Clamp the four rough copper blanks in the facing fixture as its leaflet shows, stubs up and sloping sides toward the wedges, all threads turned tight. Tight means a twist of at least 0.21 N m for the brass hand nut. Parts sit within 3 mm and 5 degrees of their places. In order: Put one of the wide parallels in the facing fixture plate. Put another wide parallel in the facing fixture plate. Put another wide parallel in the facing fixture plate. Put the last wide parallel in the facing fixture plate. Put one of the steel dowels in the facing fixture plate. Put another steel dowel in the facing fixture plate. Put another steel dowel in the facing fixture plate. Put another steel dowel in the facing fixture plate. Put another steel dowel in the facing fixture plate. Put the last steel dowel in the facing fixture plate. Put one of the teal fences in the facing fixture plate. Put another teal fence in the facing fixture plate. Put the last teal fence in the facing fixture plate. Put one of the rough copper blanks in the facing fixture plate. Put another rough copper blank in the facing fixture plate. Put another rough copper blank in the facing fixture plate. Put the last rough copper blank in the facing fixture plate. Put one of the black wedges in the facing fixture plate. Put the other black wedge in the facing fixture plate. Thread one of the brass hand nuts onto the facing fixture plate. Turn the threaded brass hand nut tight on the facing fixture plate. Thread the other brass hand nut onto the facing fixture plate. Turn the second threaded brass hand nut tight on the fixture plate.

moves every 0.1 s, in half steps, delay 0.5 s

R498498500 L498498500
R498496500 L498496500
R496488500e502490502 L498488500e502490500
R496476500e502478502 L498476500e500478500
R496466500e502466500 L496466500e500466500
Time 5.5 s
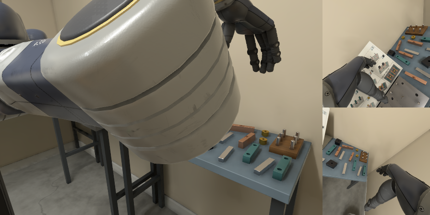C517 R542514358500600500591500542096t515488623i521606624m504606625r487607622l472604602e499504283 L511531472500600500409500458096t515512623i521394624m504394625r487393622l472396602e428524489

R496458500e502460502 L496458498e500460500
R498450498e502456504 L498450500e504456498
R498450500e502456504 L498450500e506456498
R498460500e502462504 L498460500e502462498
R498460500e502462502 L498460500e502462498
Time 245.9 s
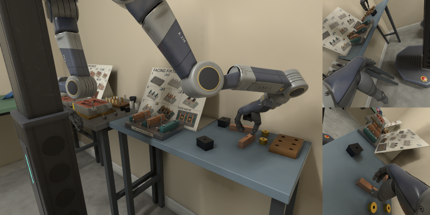C517 R580581427507599515433493574026t515527624i524567625m506567625r490540566l479539559e526523382 L381592474500600500400500499096t515512623i521394624m504394625r487393622l472396602e419535444

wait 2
R496510500
R496522500
R496528500
R498530500
R498524500
R498514500
R498506500
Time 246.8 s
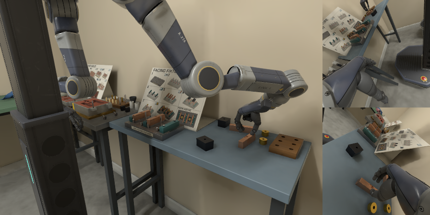C517 R580582427506599515433493574026t515527624i524567625m506567625r490540566l479539559e526523382 L381592474500600500400500499096t515512623i521394624m504394625r487393622l472396602e419535444

hold
hold
Rt500504500i500497500m500496500
Rt500505500i500496500
Ri500496500m500496500
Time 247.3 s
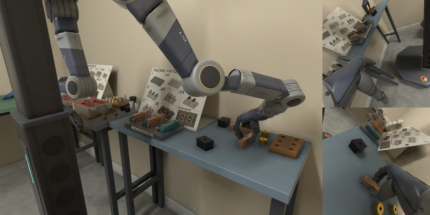C517 R580589427506599515433493574026t515527624i524567625m506567625r490540566l479539559e527522383 L381592474500600500400500499096t515512623i521394624m504394625r487393622l472396602e419535444

Rt500504500i500496500m500495500
Rt500499500i500496500
Ri500496500m501500500
Rt501507499i500498500m500498499
Rt502519495i499494498m500493497r500500498l500500498
Rt503529489i498489495m499488494r500500497l501500497
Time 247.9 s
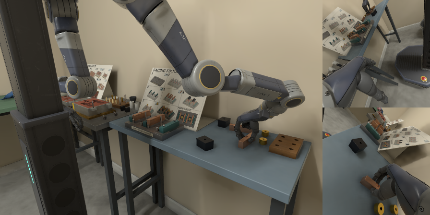C517 R580589427507599515433493574019t515530625i524564625m506563625r490540566l479539559e527522383 L381592474500600500400500499096t515512623i521394624m504394625r487393622l472396602e419535444

Rt504530487i498487494m499486493
Rt504530487i498486494m499485493r500500497l501501497
Rt504529488r500500497
Ri497486495l500500498
Rr500500497l500500498
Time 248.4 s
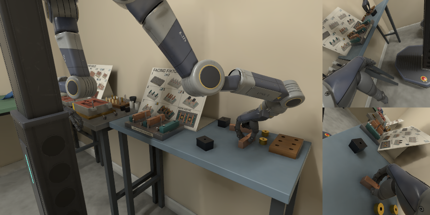C517 R580589427507599515433493574015t515531625i524561626m506561625r490540565l478539559e527522383 L381592474500600500400500499096t515512623i521394624m504394625r487393622l472396602e419535444

hold
Rr500501497l500501498
R498488500
R496474500
R498458500t503529488r499501499l500501499e497500486
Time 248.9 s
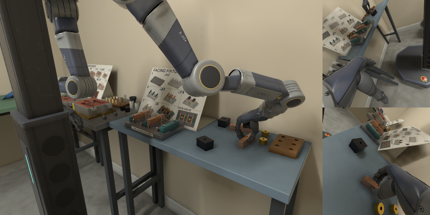C517 R580589427507599515433493574013t515533624i524561625m506561625r490540560l479540554e527522383 L381592474500600500400500499096t515512623i521394624m504394625r487393622l472396602e419535444

R498446500500502500500
R494434502500512498500
R488434505500522498500r500501499
R481444509502528500500
R475454513502534500500
R467464516500536498500
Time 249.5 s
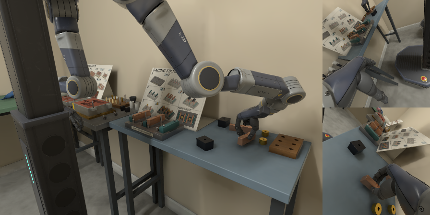C517 R580585427506599515433493574013t515533624i523561625m506560625r490541557l479541552e526523382 L381592474500600500400500499096t515512623i521394624m504394625r487393622l472396602e419535444

R463470520500536498500
R459478522500536500500
R457484524500534500500
R455490526502534498500
R457492526502536498500
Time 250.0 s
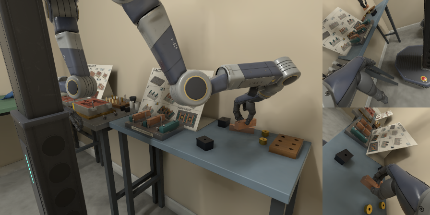C517 R577570429510599514451493587013t515533624i523561625m506560625r490542556l478542551e516529380 L381592474500600500400500499096t515512623i521394624m504394625r487393622l472396602e419535444

R457494524500536498500
R455496524500534498500t501529488r500501499
R455496526500534498500
R455496524500536498500
R457496524500536498500
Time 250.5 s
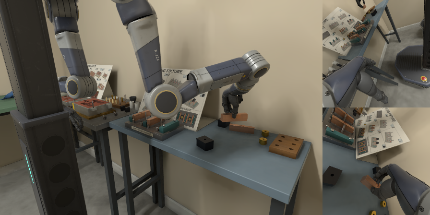C517 R566566435514599509483493598013t515533624i523561625m506560625r490542556l478542551e497536383 L381592474500600500400500499096t515512623i521394624m504394625r487393622l472396602e419535444

R457496524500536500500
R457496524500536500500
R455496524500534498500
R455496524500534498500
R457496524500536498500
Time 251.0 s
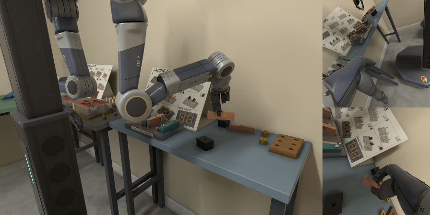C517 R555566442518598504517493598013t514533624i523560625m506560625r490543556l478542551e477538385 L381592474500600500400500499096t515512623i521394624m504394625r487393622l472396602e419535444

R457494524498536500500e466490498
R457494524498536500500
R459496524500536498500
R459498524500536498500
R459496522500536500500
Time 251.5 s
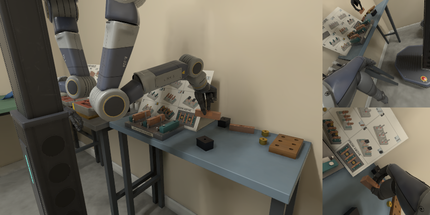C517 R543566448518598497549493587013t514533624i523560625m506560625r490543556l478542551e461535384 L381592474500600500400500499096t515512623i521394624m504394625r487393622l472396602e419535444

R459496522500536500500
R459496522498536500500e511506519
R459498522498536498500
R459498522498536498500
R457496524500536500500
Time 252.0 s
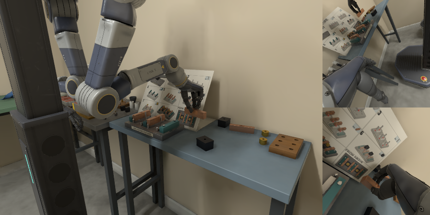C517 R531566455517598491576493565013t514533624i523560625m506560625r490543556l478542551e455533384 L380592474500600500400500499096t515512623i521394624m504394625r487393622l472396602e419535444

R457494524500536500500
R457494524500534500500
R459496524500534500500
R459496524500536500500
R459496522498536500500
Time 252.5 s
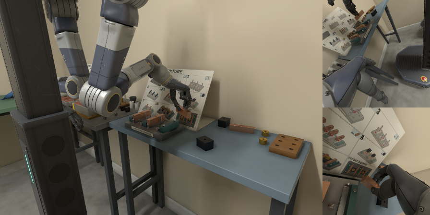C517 R520566462513598484593493536013t514533624i523560625m506560625r490543556l478542551e455533390 L381592474500600500400500499096t515512623i521394624m504394625r487393622l472396602e419535444

R459496522498536500500
R459496522500534500500
R459496522500534500500
R459498522498536502500
R461498522498536502500
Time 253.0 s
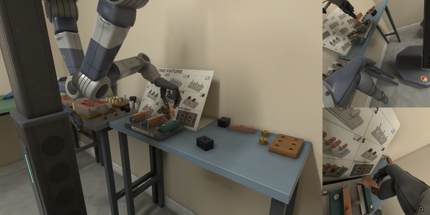C517 R508566469507598481600493502013t514533624i523560625m506560625r490543556l478542551e443525407 L380592474500600500400500499096t515512623i521394624m504394625r487393622l472396602e419535444

R461496522500536500500
R459498520500536500500
R461506518500534502500
R465514516500532502500
R475524513500524502500
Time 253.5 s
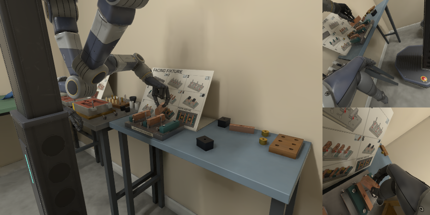C517 R496566475500598478594493468013t514533624i523560625m506560625r490543556l478542551e439515422 L380592474500600500400500499096t515512623i521394624m504394625r487393622l472396602e419535444

R486530505500516502500
R494524500
R498514498
R500506496
R500500496e498492504
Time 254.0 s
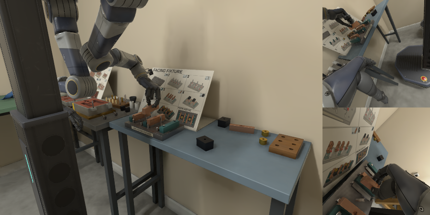C517 R486568481493598479579493439013t514533624i523560625m506560625r490543556l478542551e443505436 L380592474500600500400500499096t515512623i521394624m504394625r487393622l472396602e419535444

R500498498e496490506
hold
hold
hold
hold
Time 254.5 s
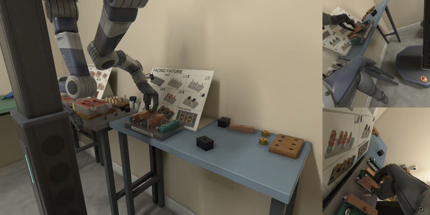C517 R484574482491597480574493433013t514533624i523560625m506560625r490543556l478542551e446505439 L380592474500600500400500499096t515512623i521394624m504394625r487393622l472396602e419535444

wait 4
R502496496
hold
R502496496
hold
hold
hold
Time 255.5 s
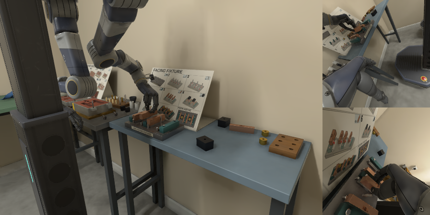C517 R484575483491597480574493433013t514533624i523560625m506560625r490543556l478542551e446504439 L380592474500600500400500499096t515512623i521394624m504394625r487393622l472396602e419535444

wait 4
R502496498e493476512
R500500498500500504500e489456521
Re493468518
hold
hold
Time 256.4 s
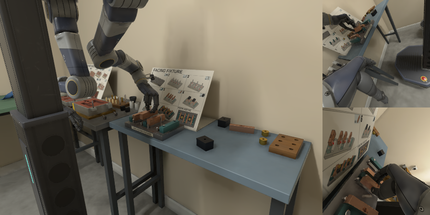C517 R484575482491597480574493433013t514533624i523560625m506560625r490543556l478542551e446504439 L380592474500600500400500499096t515512623i521394624m504394625r487393622l472396602e419535444

hold
R500494496
hold
R498494498
R498494498
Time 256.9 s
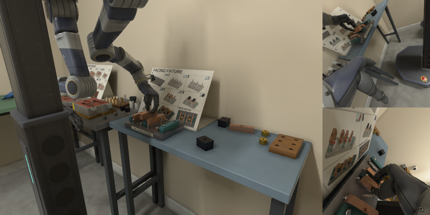C517 R484575482489597480574494433013t514533624i523560625m506560625r490543556l478542551e444498442 L380592474500600500400500499096t515512623i521394624m504394625r487393622l472396602e419535444

hold
hold
hold
hold
hold
R500498498500500502500
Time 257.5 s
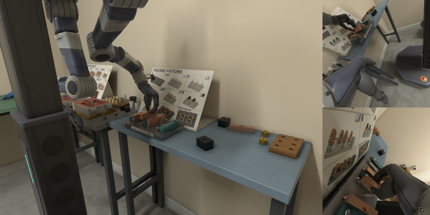C517 R484575482489597480574494433013t514533624i523560625m506560625r490543556l478542551e444498442 L380592474500600500400500499096t515512623i521394624m504394625r487393622l472396602e419535444

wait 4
R500494496
hold
R500494498
hold
hold
hold
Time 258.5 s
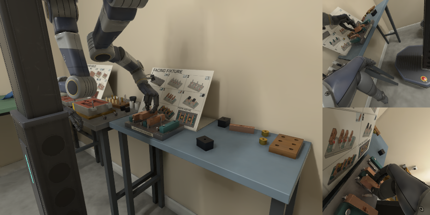C517 R484575482488597480574495433013t514533624i523560625m506560625r490543556l478542551e444498442 L380592474500600500400500499096t515512623i521394624m504394625r487393622l472396602e419535444

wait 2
R500498498502500502500
R502500498
R502500496
R500500496e504512496
Re506516492
R498500498
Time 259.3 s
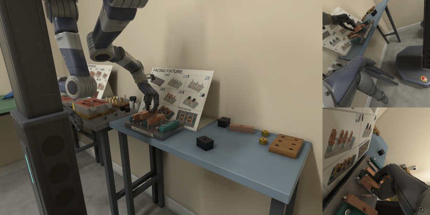C517 R484575482488597480574495433013t514533624i523560625m506560625r490543556l478542551e444498442 L380592474500600500400500499096t515512623i521394624m504394625r487393622l472396602e419535444

R498504496
R500506494
hold
hold
hold
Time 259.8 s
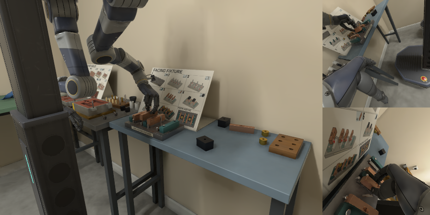C517 R484576482488597480574496433013t514533624i523560625m506560625r490543556l478542551e444500441 L380592474500600500400500499096t515512623i521394624m504394625r487393622l472396602e419535444

R500492498
R500488498
R498486498
R498486498
hold
R502492496
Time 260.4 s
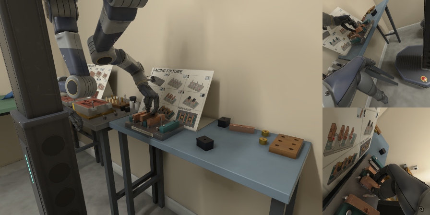C517 R484577482488597480574496433013t514533624i523560625m506560625r490543556l478542551e445501441 L380592474500600500400500499096t515512623i521394624m504394625r487393622l472396602e419535444

hold
hold
hold
hold
hold
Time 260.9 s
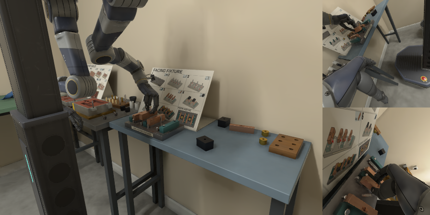C517 R484575482488597480574496433013t514533624i523560625m506560625r490543556l478542551e444500441 L380592474500600500400500499096t515512623i521394624m504394625r487393622l472396602e419535444

R500498500
hold
hold
R500496498
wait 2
Rt501529488m499485492 L500502498
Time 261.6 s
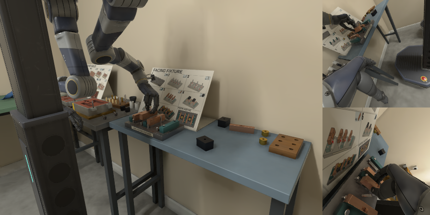C517 R484575482488597480574496433013t514533624i523560625m506560625r490543556l478542551e444500441 L380592474500600500400500499096t515512623i521394624m504394625r487393622l472396602e419535444

R500494498e496502504 L500508498e500510500
Re490508501 L500518498e500522500
Re488516501 L500524498e500530500
Re488520499 L500528496e500532500
Re488520499 L500532496e500534500
R500496496e490520501 L500532498e500534500
Re492518502 L500528498e500530500
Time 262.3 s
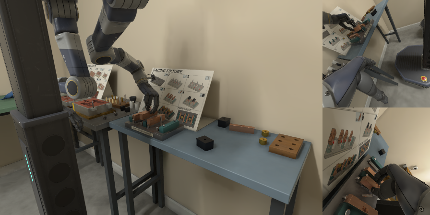C517 R484575482487597480574496433013t514533624i523560625m505560625r490543556l478542551e444500441 L380594474500600500400500499096t515512623i521394624m504394625r487393622l472396602e419536444

R500496498e494514502 L500520498e500522500
Re500508502 L500510498e500512500
hold
hold
hold
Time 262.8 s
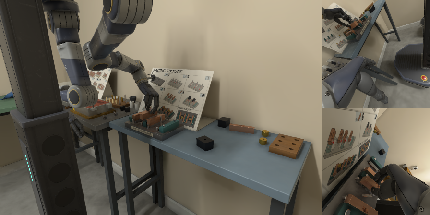C517 R484575482487597480574496433013t513533624i523560625m505560625r490543556l478542551e440506440 L380603474500600500400500499096t515512623i521394624m504394625r487393622l472396602e419544444

R502500498502502502500
R506500500
R504500500502502502500
R500500498
R500500498
R500502498 L498500496
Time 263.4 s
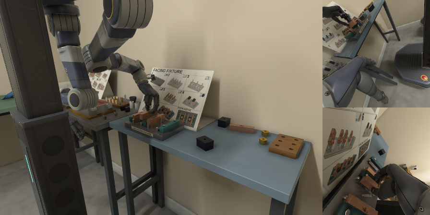C517 R484575482488597480574496433013t513533624i523560625m505560625r490543556l478542551e439508440 L381605474500600500400500499096t515512623i521394624m504394625r487393622l472396602e419547444

R500506496
R502508494
R502508496
R502508496
hold
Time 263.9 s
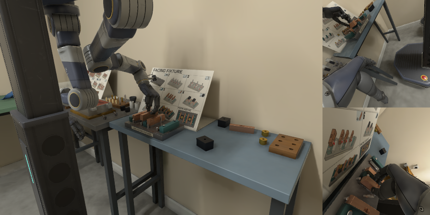C517 R485576483486597482573498432013t513533624i523560625m505560625r490543556l478542551e440508441 L381605474500600500400500499096t515512623i521394624m504394625r487393622l472396602e419547444

R502498496
R502498496
R502500496
hold
hold
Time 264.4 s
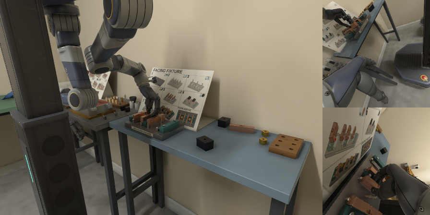C517 R485580482486597482574498432013t513533624i523560625m505560625r490543556l478542551e441509441 L380605474500600500400500499096t515512623i521394624m504394625r487393622l472396602e419547444

hold
R500502496500500500500t501515495i499494498m501492496
Rt500501500i500500501m500500501
Rt500499500i500502500m500502500
Rt500498500i500504500m499503500
Rt500498499i500505500m499504499
hold
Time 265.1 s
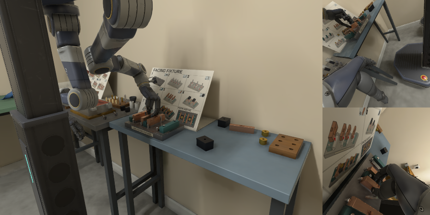C517 R485580482486597482573498432013t513532624i523560625m505560625r490543556l478542551e441510441 L380605474500600500400500499096t515512623i521394624m504394625r487393622l472396602e419547444

Ri500505501m500504501
Rm500504501
Ri501504501m500504501
Ri501504501m500505501
hold
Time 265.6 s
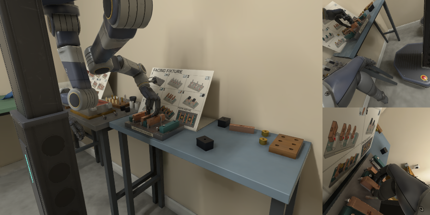C517 R485580482486597482573498432018t513528625i523561624m505562624r490543556l478542551e441510441 L380605474500600500400500499096t515512623i521394624m504394625r487393622l472396602e419547444

hold
Rm500504501
hold
R500496496e500492500 L500490498e500494500
R500480496m500503501e500476500 L500476498e500478500
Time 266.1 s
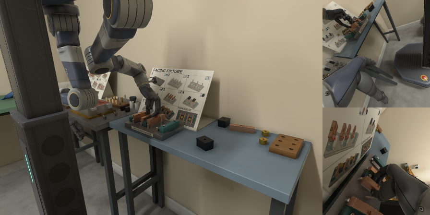C517 R485580482486597482573497432022t513528624i523565625m504564624r490543556l478542551e441510441 L380605474500600500400500499096t515512623i521394624m504394625r487393622l472396602e419547444

R500462498t500499500i500498500m500500501r500499501l500499501e500462500 L500462498e500464500
R500454498t501500500m501498500r500499502l500499504e498456500 L500454498e500458500
R498454498r500498506l500499503e500458500 L500454498e500458500
R498464498m501498500r500499504l501499506e502460500 L500464498e500460502
R500480498m501499500r500497504l501499504e502476500 L500480498e500474502
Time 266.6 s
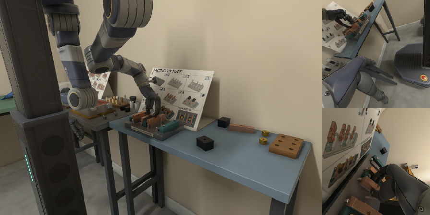C517 R485579482486597481573497432025t513527624i523567625m504568625r490543556l478542551e441509441 L380603474500600500400500499096t515512623i521394624m504394625r487393622l472396602e419547444

Rt501501500r500498503l501499504
Rr500499503l500500502
hold
Rr500500502l500500501
Rt500499501i500502500m500501500r500501502
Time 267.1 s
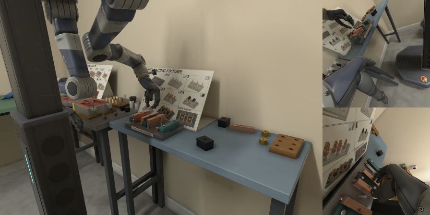C517 R485568482486597482573498432023t514527624i523565625m505566626r490541561l478540556e441498441 L380592474500600500400500499096t515512623i521394624m504394625r487393622l472396602e419536444

R502490494500498500500t500497501i500504500m500503500
R509478490500494500500t500497500
R523476481502484498500
R540486468502476496500
R554494459502470496500e481540451
R561498455502466496500e489554441
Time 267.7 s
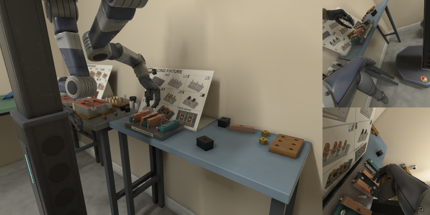C517 R485568482486597482574498432024t515527624i523566625m506566626r490540565l478539560e441497441 L380592474500600500400500499096t515512623i521394624m504394625r487393622l472396602e419535444

R565500455504464496500e495554440
R566500458504464496500
R566498458502464496500 L500500498
R566498460504464496500
R568500462504464496500
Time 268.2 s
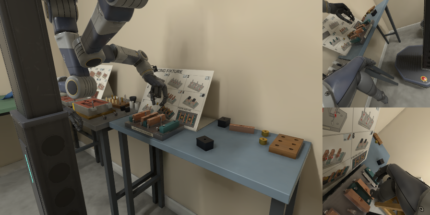C517 R496564475492598481586497449029t515525624i523569625m506568626r490540566l478539560e436502433 L380592474500600500400500499096t515512623i521394624m504394625r487393622l472396602e419535444

R568500462504464496500
R570500464504464496500
R572498466504464496500
R574498470506464498500
R574500474506464498500
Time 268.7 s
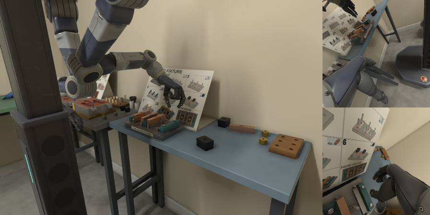C517 R514564464501599484598496481029t515525624i523569625m506568626r490540566l478539560e436514418 L380592474500600500400500499096t515512623i521394624m504394625r487393622l472396602e419535444

R575500476504466498500
R575498478504466498500
R577498482506464500500
R579498488506464500500
R559500491506472500500
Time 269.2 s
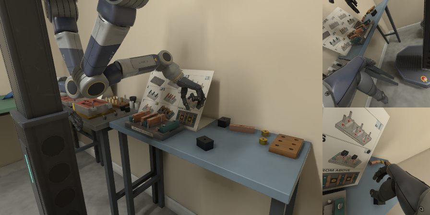C517 R535564456508599490599493516029t515525624i523569625m506568626r490540566l478539560e443524408 L380592474500600500400500499096t515512623i521394624m504394625r487393622l472396602e419535444

R530502494504482500500e530508496
R516502499502490500500e507498518
R504510496500494502500e508502496
R489530483498492506500e539518416
R499524480498492504500e590520359
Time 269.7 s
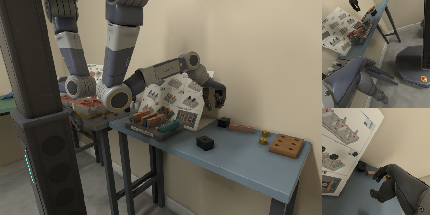C517 R556564451511599497588491546029t515525624i523569625m506568626r490540566l478539560e462534401 L380592474500600500400500499096t515512623i521394624m504394625r487393622l472396602e419535444

R532484500504494496500e637504371
R541464516506494494500e622492425
R527480512504494498500
R514496505502494500500
R524500503502488500500
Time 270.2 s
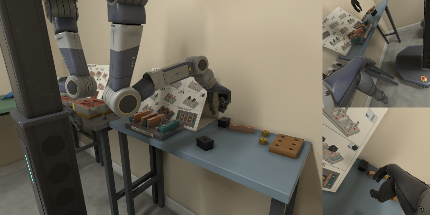C517 R558568449509600497583494555029t515525624i523569625m506568626r490540566l478539560e470537394 L380593474500600500400500499096t515512623i521394624m504394625r487393622l472396602e419535444

R550500505504474500500
R570504508504466502500
R575512512506464502500
R569526516506464502500
R557546515506464502500
